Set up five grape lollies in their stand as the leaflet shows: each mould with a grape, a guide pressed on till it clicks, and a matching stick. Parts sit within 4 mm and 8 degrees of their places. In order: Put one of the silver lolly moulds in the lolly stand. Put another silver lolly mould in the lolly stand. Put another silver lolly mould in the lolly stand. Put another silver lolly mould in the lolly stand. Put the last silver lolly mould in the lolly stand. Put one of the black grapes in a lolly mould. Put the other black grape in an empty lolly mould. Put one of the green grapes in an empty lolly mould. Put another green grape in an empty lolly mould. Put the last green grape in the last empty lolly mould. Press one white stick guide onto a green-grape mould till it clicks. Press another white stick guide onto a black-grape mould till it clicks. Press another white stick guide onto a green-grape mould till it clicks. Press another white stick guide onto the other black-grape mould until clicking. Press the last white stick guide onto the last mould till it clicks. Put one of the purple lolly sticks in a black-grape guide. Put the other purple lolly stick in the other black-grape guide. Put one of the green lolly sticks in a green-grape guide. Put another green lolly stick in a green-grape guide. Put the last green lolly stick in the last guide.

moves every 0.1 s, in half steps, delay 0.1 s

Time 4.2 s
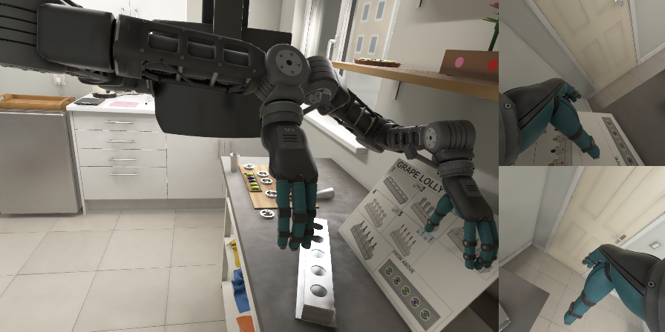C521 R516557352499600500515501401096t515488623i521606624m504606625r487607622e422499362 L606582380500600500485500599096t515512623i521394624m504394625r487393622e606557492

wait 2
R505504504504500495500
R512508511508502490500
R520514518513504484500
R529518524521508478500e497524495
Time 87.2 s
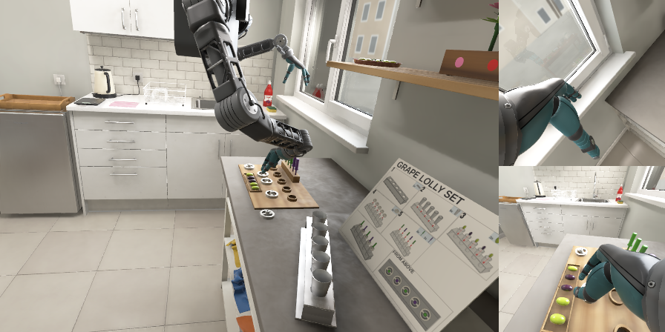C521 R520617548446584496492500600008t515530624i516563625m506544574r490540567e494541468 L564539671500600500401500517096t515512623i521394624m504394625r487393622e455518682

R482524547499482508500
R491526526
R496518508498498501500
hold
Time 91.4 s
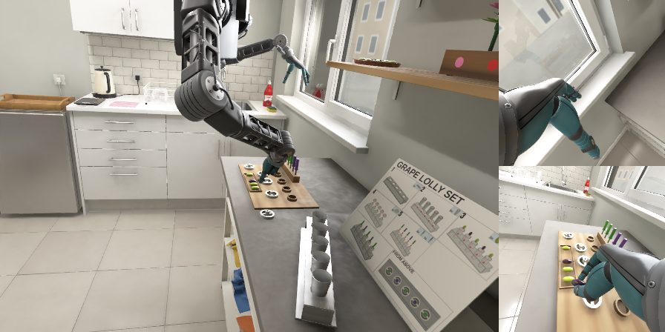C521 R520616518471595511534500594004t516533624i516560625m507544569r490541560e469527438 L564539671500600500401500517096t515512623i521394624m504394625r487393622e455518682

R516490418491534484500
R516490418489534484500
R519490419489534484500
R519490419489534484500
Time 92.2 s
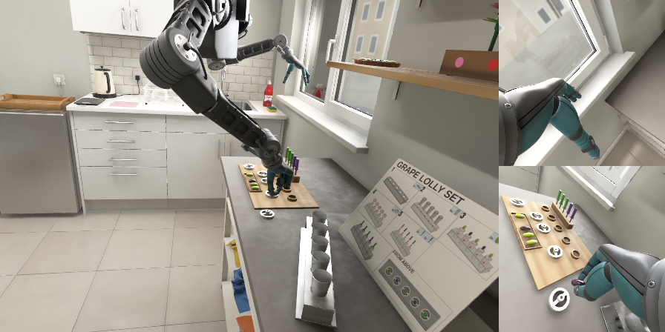C521 R529611480499600502577500564004t516533624i516560625m507544569r490541560e452506425 L564539671500600500401500517096t515512623i521394624m504394625r487393622e455518682

R520490420485534489500
R520492420483534490500
R521492419481536491500
R521490419480536492500
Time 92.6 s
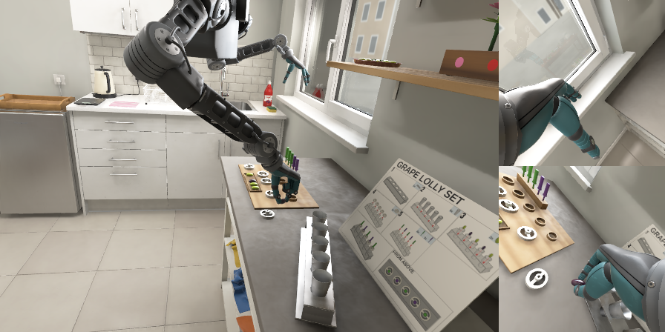C521 R533609465505600492589500546004t516533624i516560625m507544569r490541560e445506426 L564539671500600500401500517096t515512623i521394624m504394625r487393622e455518682

R520490417479534495500t501504499
R521490419479534495500t501505499i500496499m500500499
R521492419479536495500m500500498r500501499
R520492420480536497500
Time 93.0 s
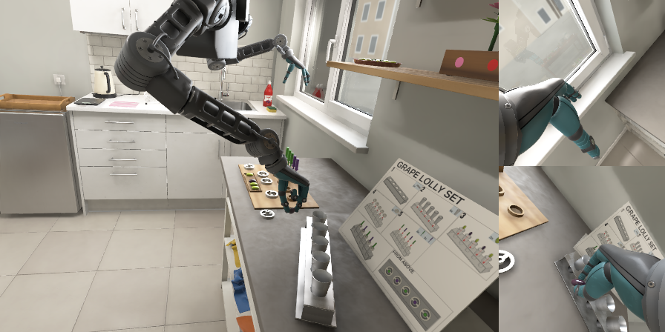C521 R538606445505597475598500519004t516533624i516560625m507544568r490541560e436514433 L564539671500600500401500517096t515512623i521394624m504394625r487393622e455518682

R522490421480534499500i501495499
R524490420480534499500
R525492421478536501500
R524492422480534502500
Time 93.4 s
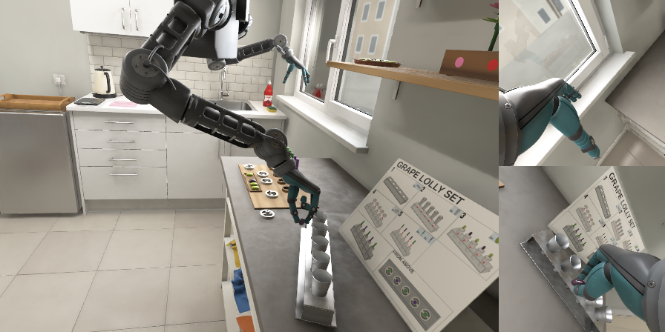C521 R542604428498592461600500494004t516533624i516560625m507544567r490542559e438524440 L564539671500600500401500517096t515512623i521394624m504394625r487393622e455518682

R525490421481534504500
R524490420481534504500
R524494430482530505500
R519500440485526506500t501505499
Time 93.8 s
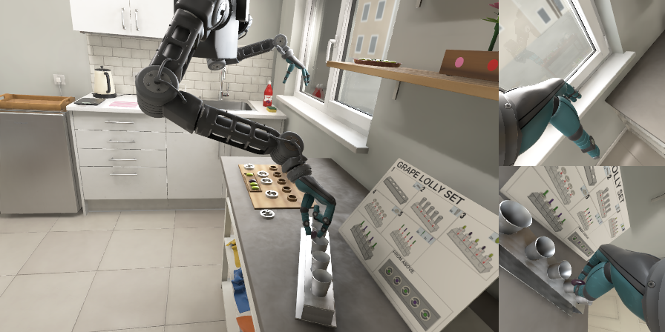C521 R547602410484586451595500469004t516533624i516560625m507544567r490542559e447531444 L564539671500600500401500517096t515512623i521394624m504394625r487393622e455518682

R513512459491518504500
R507522478494510502500
R503518490t500504499i500496499
Rm500500501r500499500
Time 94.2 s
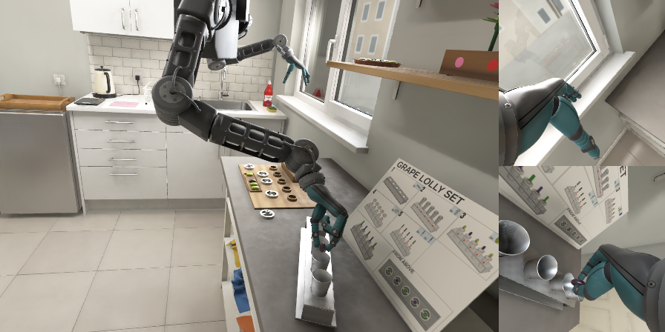C521 R549605403477582448591500459004t517533624i516560625m507544567r490542559e452534446 L564539671500600500401500517096t515512623i521394624m504394625r487393622e455518682

R502500499500500500500r500499501
hold
hold
hold
R500504503
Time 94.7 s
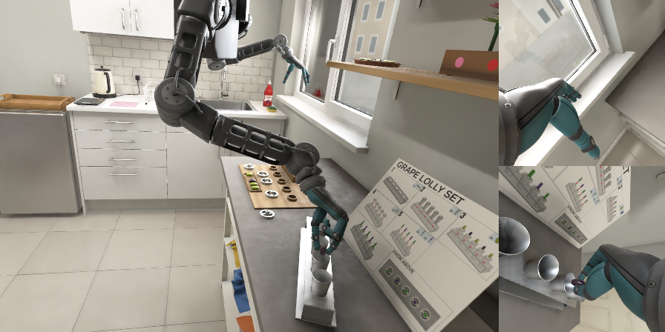C521 R549606402476582448591500459004t516533624i515561626m507544567r490541560e453535446 L564539671500600500401500517096t515512623i521394624m504394625r487393622e455518682

R499508506
R497510507
R498510504
hold
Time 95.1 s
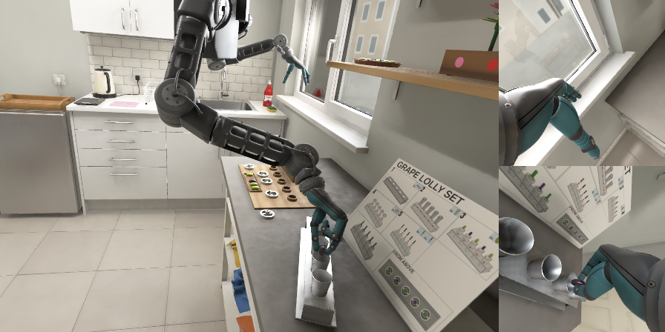C521 R549607403476582448591500459004t516533624i515561626m507544567r490541560e453536447 L564539671500600500401500517096t515512623i521394624m504394625r487393622e455518682

hold
hold
Rt500502499i500498499
Rt501500500i500499500
Rt500498500i500502500
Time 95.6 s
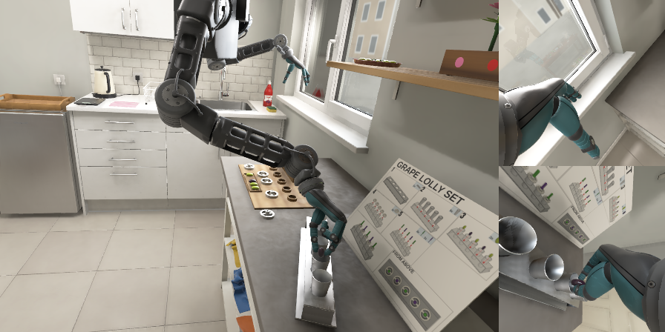C521 R549608404476582448591500459005t517533624i515561626m507544568r490541560e453536447 L564539671500600500401500517096t515512623i521394624m504394625r487393622e455518682

R500498500t500496500i500504500
Rt499493500i499508500m500500502r500500501
R500494500i499506500m500499503r500499503
R500482503m500499504r500499504
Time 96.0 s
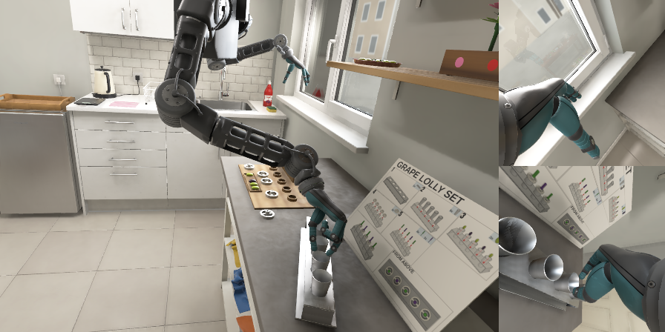C521 R549607404476582448591500459013t516528624i515567626m507544569r490541561e453536447 L564539671500600500401500517096t515512623i521394624m504394625r487393622e455518682

R497470507502496499500t499499500r500499504
R493472522506490498500m499500502
R488484538508482497500m499500502
R486496556512476496500
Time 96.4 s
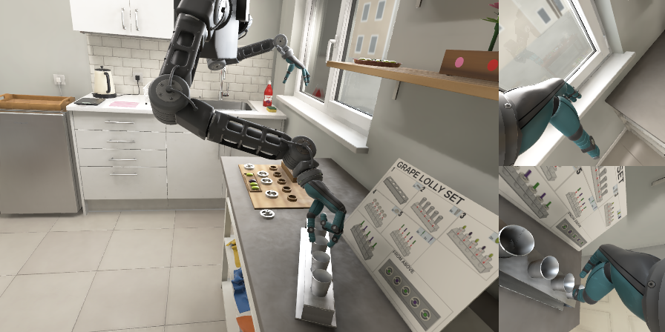C521 R548602408481584449594500465015t515525624i515569626m506543573r490540565e448532445 L564539671500600500401500517096t515512623i521394624m504394625r487393622e455518682

R482504569517470496500m500501502
R483506573519468496500m500501501
R481508574519466496500
R481508574519466496500
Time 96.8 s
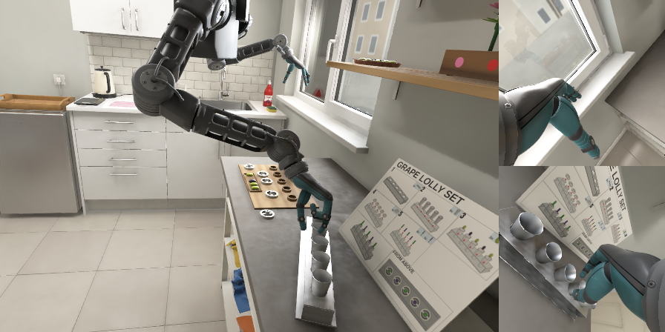C521 R545603421492589456599500484016t515525624i515569626m506543574r490540565e441528442 L564539671500600500401500517096t515512623i521394624m504394625r487393622e455518682

R481508574519466499500e483456468
R483508573520466501500
R485508572521466502500
R483510573520466503500
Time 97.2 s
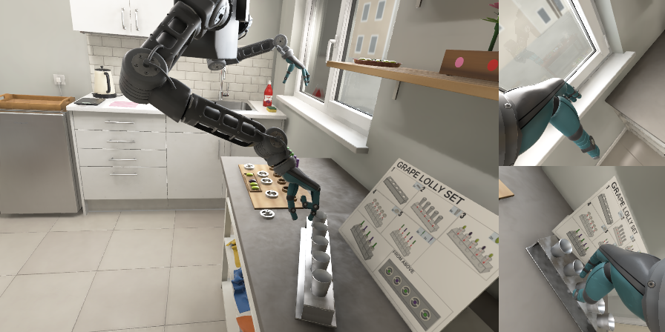C521 R541605439503595470599500512016t515525624i515569626m506543574r490540565e437517435 L564539671500600500401500517096t515512623i521394624m504394625r487393622e455518682

R484510575520468503500
R484510575521468505500
R484508575519466506500
R486506574517466507500
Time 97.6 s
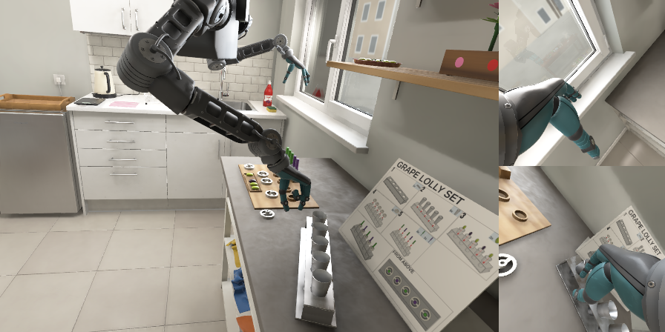C521 R537607456506599484593500536016t515525624i515569626m506543574r490540565e442509428 L564539671500600500401500517096t515512623i521394624m504394625r487393622e455518682

R486508574519466509500
R485510572519466509500
R483508570517466510500
R484508575515468511500
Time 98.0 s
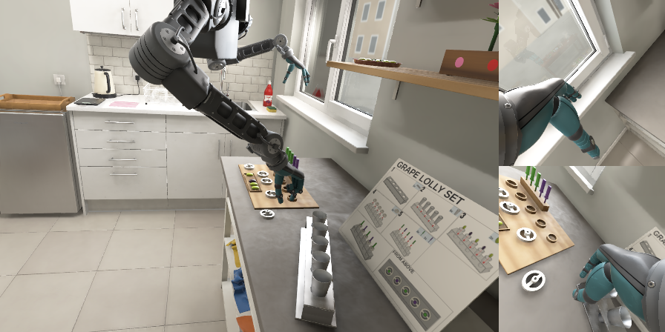C521 R534609470503600496584500555016t515525624i515569626m506543574r490540565e450506425 L564539671500600500401500517096t515512623i521394624m504394625r487393622e455518682

R487508575515468514500
R487510575515466514500
R488508577515466514500
R486508578513466515500
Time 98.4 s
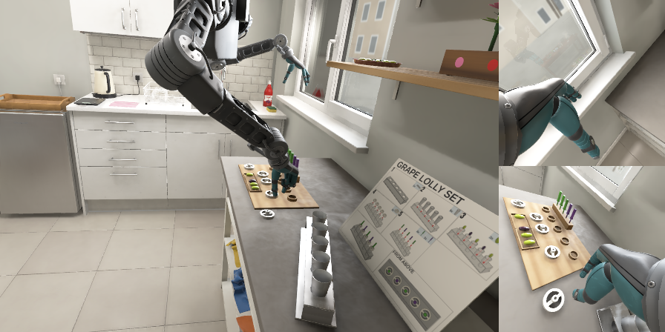C521 R531611488492599506566501575016t515525624i515569626m506543574r490540565e459510426 L564539671500600500401500517096t515512623i521394624m504394625r487393622e455518682

R486508578513466515500
R488508577511466516500
R488510577510466518500
R488510577507466517500
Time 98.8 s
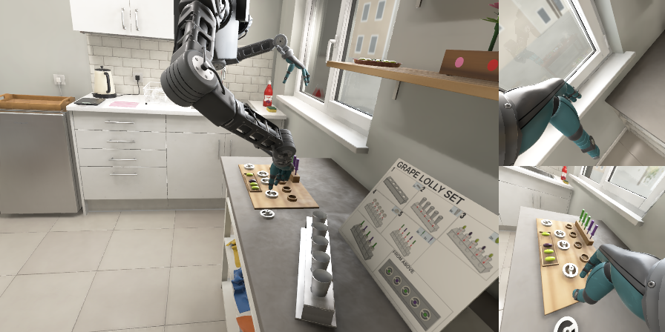C521 R527612504478597511545500589016t515525624i515569626m506543574r490540565e467520432 L564539671500600500401500517096t515512623i521394624m504394625r487393622e455518682

R488510577507466517500
R488510577505468518500
R489510578505468518500
R488510580504468519500
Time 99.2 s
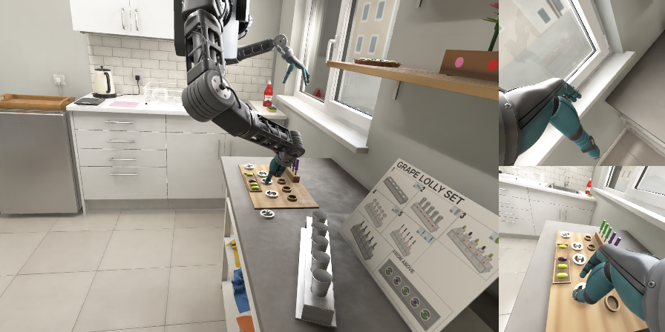C521 R524614519465593509525500597016t515525624i515569626m506543574r490540565e474528440 L564539671500600500401500517096t515512623i521394624m504394625r487393622e455518682

R486510578502466520500
R486510578501466519500
R489510578501468519500
R489512571500472517500
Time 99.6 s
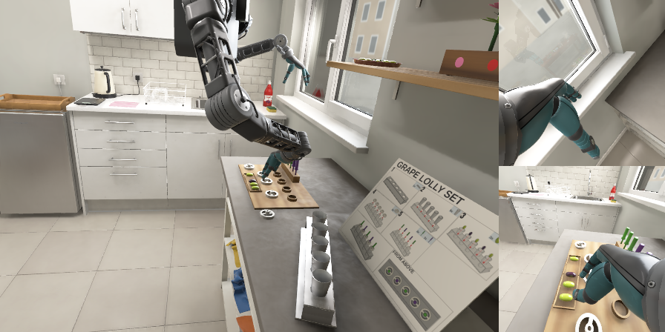C521 R520616537449586499498500600016t515525624i515569626m506543574r490540565e490538458 L564539671500600500401500517096t515512623i521394624m504394625r487393622e455518682

R489514561498474514500e552514574
R493522542497482510500
R497524524499490506500
R497518510
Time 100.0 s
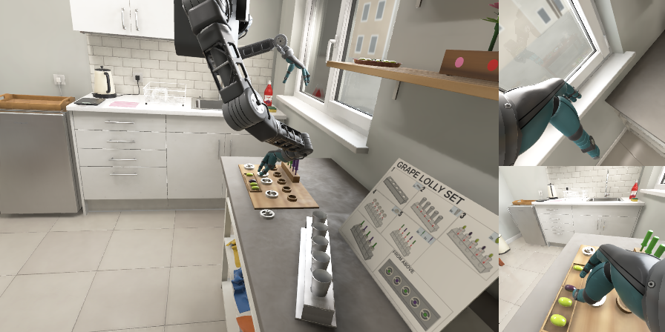C521 R519620546444582490484501599016t515525624i515569626m506543574r490540565e498541471 L564539671500600500401500517096t515512623i521394624m504394625r487393622e455518682

hold
hold
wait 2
R496506498t500502500i500497500
R490514497t500506499i501493499m500500498r500501498
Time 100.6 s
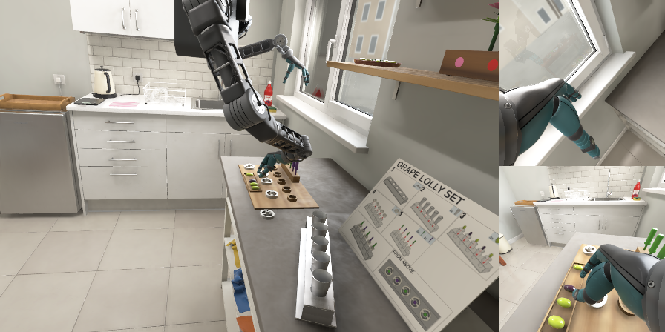C521 R518621546444582490484501599016t515525624i515569626m506543574r490540565e498541472 L564539671500600500401500517096t515512623i521394624m504394625r487393622e455518682

R485522496t500502500i500497500m500500501r500500501
R480526497t501505499i501494499m500500499r500500499
R478528496t500500501i500499500m500500501r500500501
R479526495t500504499i500495499m500500498r500501499
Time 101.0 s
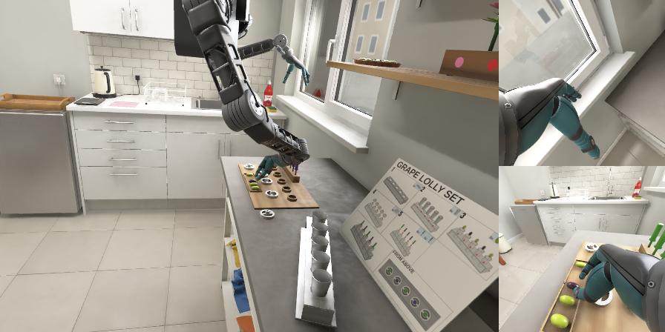C521 R515626546443582490484501599008t515530624i516563625m506543573r490540565e495543473 L564539671500600500401500517096t515512623i521394624m504394625r487393622e455518682

R488520496t499500500i500499500m500500501r500500501
R493514497t500499500i500502500
hold
hold
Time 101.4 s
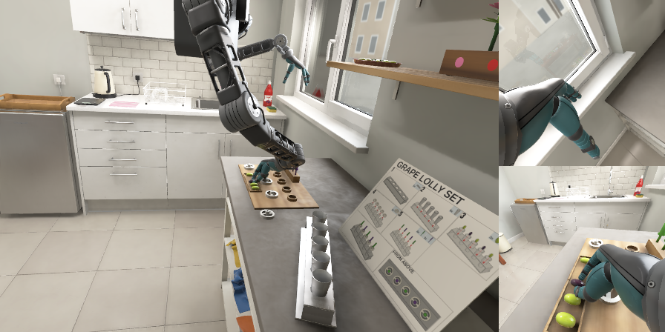C521 R513630545444582490484500599006t515531624i516562625m506543574r490540566e494543473 L564539671500600500401500517096t515512623i521394624m504394625r487393622e455518682

R497502500
hold
Rt499503501i500497501
hold
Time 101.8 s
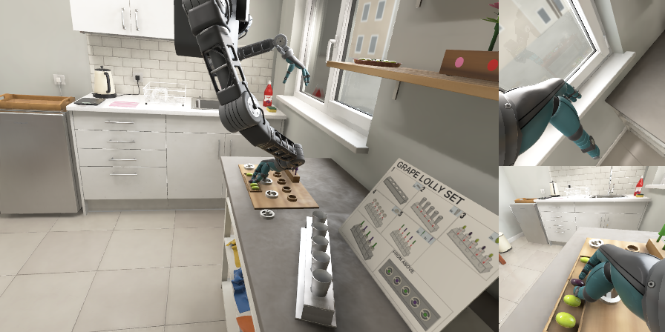C521 R513630545444582490484501599008t516531624i516564625m506543574r490540566e494543473 L564539671500600500401500517096t515512623i521394624m504394625r487393622e455518682

Rt500501500i500498500
Rt500507498i501494498m500500499r500500499
Ri501494498m500500497r500500497
Rt499507498i500494498
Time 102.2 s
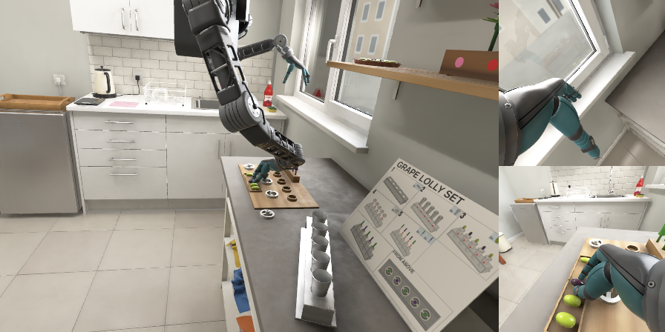C521 R513630545444582490484501599004t516533624i516560625m506543574r490540565e494543473 L564539671500600500401500517096t515512623i521394624m504394625r487393622e455518682

Rm500500497r500500497
R496502501t499507499m500500497r500500497
Rm500500497
R497500500i501495499m500500497r500501498
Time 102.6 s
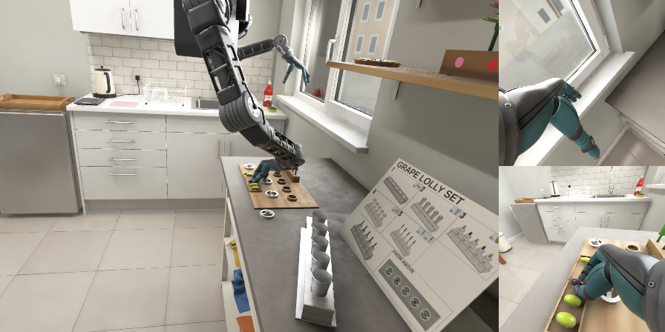C521 R512630545444582490484501599004t516533625i516560625m506544570r490540561e494543473 L564539671500600500401500517096t515512623i521394624m504394625r487393622e455518682

R497486500
R499468498
R505454487502504496500t500505499i500495499
R513452469503506490500t501503499i500496499
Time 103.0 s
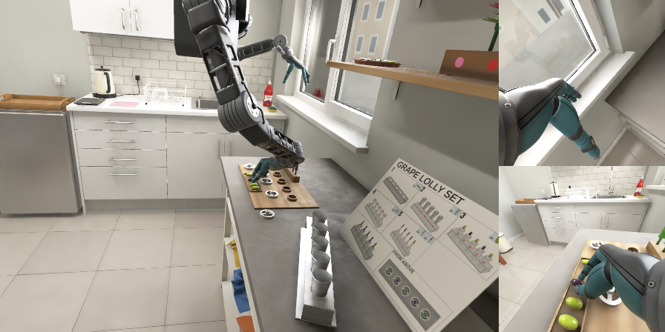C521 R512625545444582490484500599003t515534625i516560625m506544567r490541560e493542468 L564539671500600500401500517096t515512623i521394624m504394625r487393622e455518682

R517462441503512483500i500497499m500500501r500500501
R525474421503518476500t501502499m500500502r500500502
R530482408502520472500i500498499m500500503r500500503e455458412
R533484404501520470500i500498500m500500503
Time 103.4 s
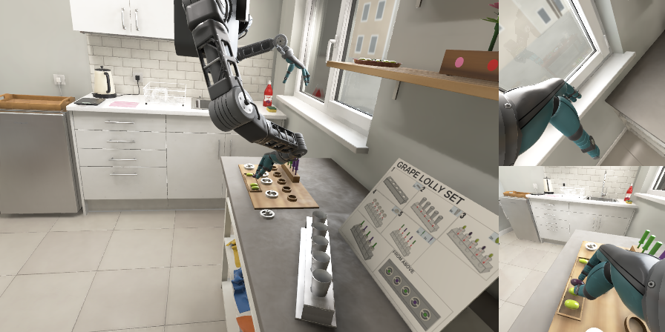C521 R517618532456590497494500600004t515533625i515560625m507544569r490541561e485535451 L564539671500600500401500517096t515512623i521394624m504394625r487393622e455518682

R533482404501522470500t500504499i500497499
R531482402501522470500t500505499i501495499m499500500
R531484402498522470500m500500498r500500499
R533484404495522469500
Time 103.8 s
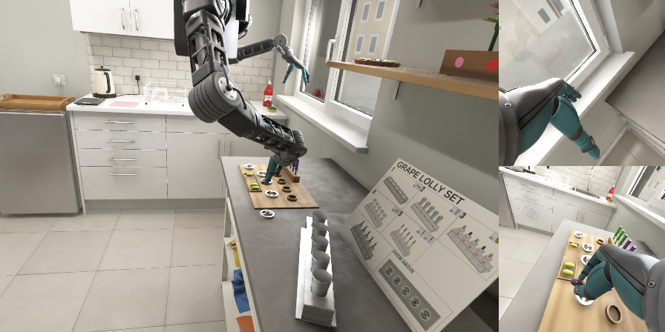C521 R525615511477597503510499600004t515533625i516561626m506544571r490541563e474525437 L564539671500600500401500517096t515512623i521394624m504394625r487393622e455518682

R531484405495522469500i500496499
R533486404494522470500t500503499i500497499
R533486404493520469500i500498499m500500501
R534486405491520470500t500502499r500500501
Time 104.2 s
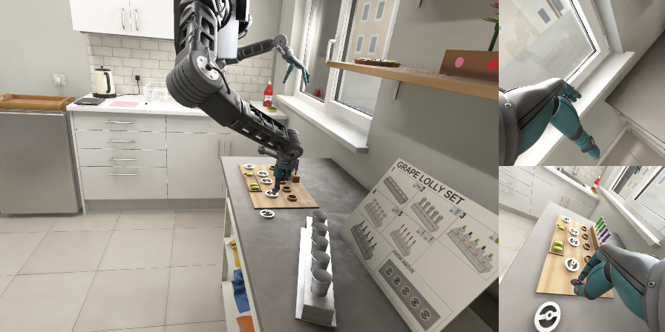C521 R532612494496600501524500597004t515533625i515560626m507544569r490541562e466517430 L564539671500600500401500517096t515512623i521394624m504394625r487393622e455518682

R532484407491522470500m500500502
R532484407489522471500t501505499i501495499
R532486407488522472500m500500499r500500499
R535486407488522472500
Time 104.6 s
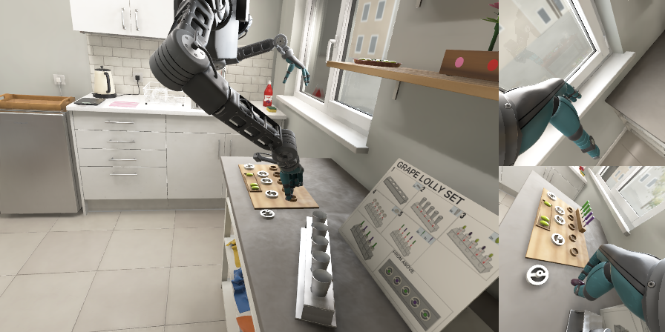C521 R541608471520598492540499592004t515533624i516561625m507544571r490541563e458505424 L564539671500600500401500517096t515512623i521394624m504394625r487393622e455518682

R533486408485522472500m500500498
R532488407483522473500
R533488408483522473500t500504499i500496499r500500499
R532490414483520475500t500503499i500497499
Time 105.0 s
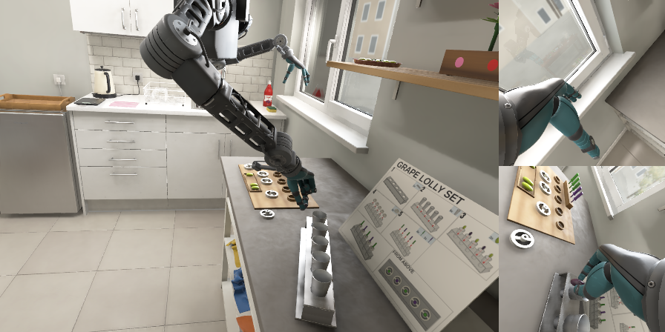C521 R548606453535591479553499585003t516534625i516560626m507544569r490541562e456501422 L564539671500600500401500517096t515512623i521394624m504394625r487393622e455518682

R527500430486516480500i500498499m500500501r500500501
R522510451490512485500t500502499e488530514
R510524473t500503499m500500502r500500502e472556527
R501532487498502497500t501505499i501495499m499500500e471560532
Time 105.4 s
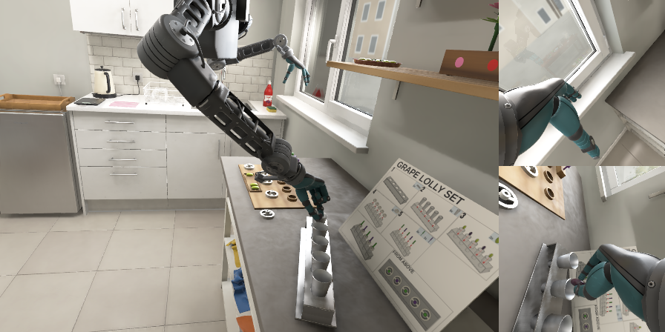C521 R554605438544583466563499578004t516533624i515561625m507544570r490541562e454503423 L564539671500600500401500517096t515512623i521394624m504394625r487393622e455518682

R498524494r500500499e483538521
Rt500505499m500500498e496512508
Rr500500498e500500500
Re500498500
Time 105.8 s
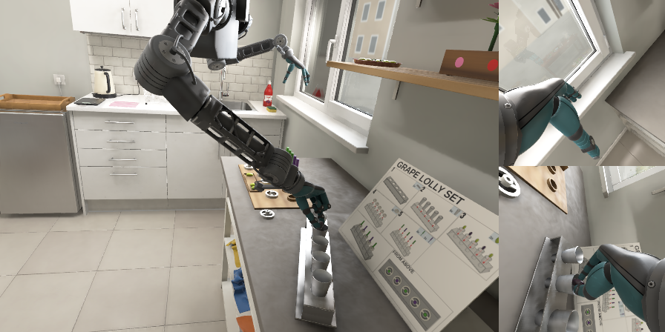C521 R554609436545582464563499577003t516534624i516560626m506544569r490541562e450512428 L564539671500600500401500517096t515512623i521394624m504394625r487393622e455518682

Rt500503499i500497499e500500500
Ri500498499m500500501r500500501e500500500
Rr500500502e500500500
Rt501505499i501495499e500498500
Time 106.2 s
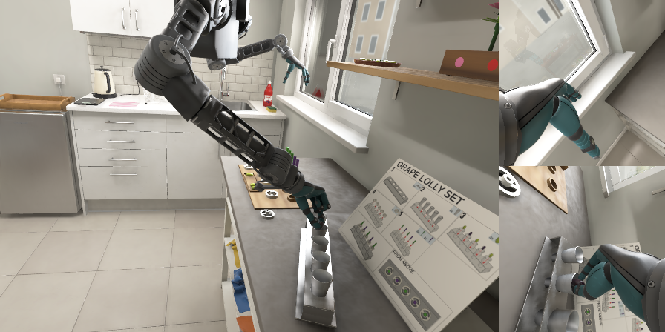C521 R554609436545582464563499577004t515534624i516561625m507544569r490541561e450511428 L564539671500600500401500517096t515512623i521394624m504394625r487393622e455518682

Rr500500499e500500500
Rm500500499e500500500
Re500500500
Rt500501500i500499500 L500500500
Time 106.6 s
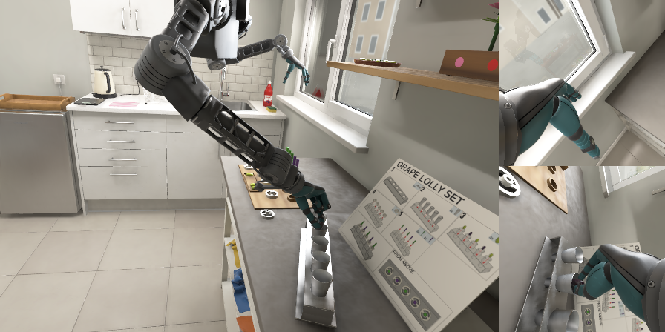C521 R554609436545582464563499577003t516534624i516560626m507544570r490541561e450511428 L564539671500600500401500517096t515512623i521394624m504394625r487393622e455518682

R500498500m500500501r500500502
R499494498m500500503
R499492498r500499503
R499492498m500500502
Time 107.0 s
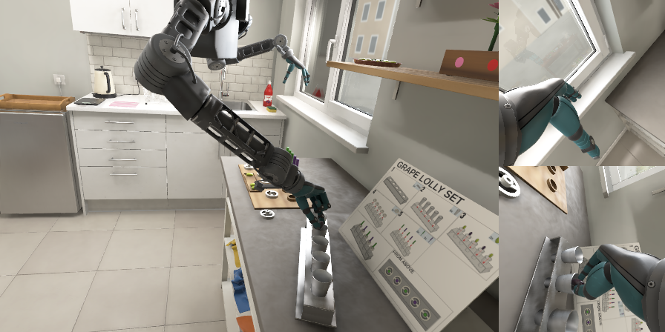C521 R554608436545582464563499577004t516533625i516561626m507544571r490541563e450510427 L564539671500600500401500517096t515512623i521394624m504394625r487393622e455518682

hold
Rm500500501r500500501
hold
hold
R500498500t500501500i500499500
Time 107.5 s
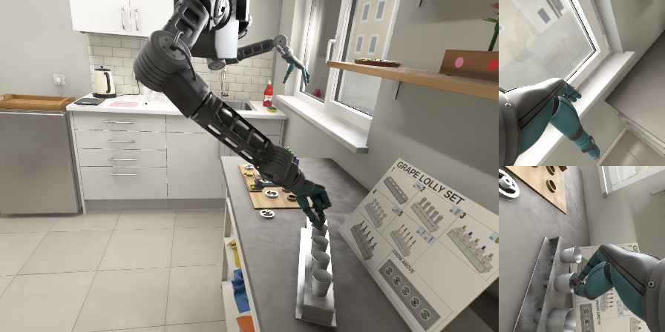C521 R554608436545582464563499577004t516533625i516561626m507544573r490540565e450510427 L564539671500600500401500517096t515512623i521394624m504394625r487393622e455518682

Rt500500499i501500500
Rt500498500i500502500
Rt500495500i499504500
R501498502t500492500i499508499
